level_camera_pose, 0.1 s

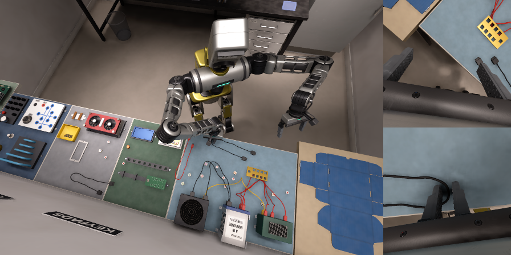R 75 1069 297, -3 98 -19, -99 0 15, 18. L 460 870 287, 12 90 -43, -96 0 -29, 109. Base. Camera 1935, -5 94 34, 100 5 0
R519767324497598481401500515018 L615717322512590457404500471109 B500500500

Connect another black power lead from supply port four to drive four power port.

hold
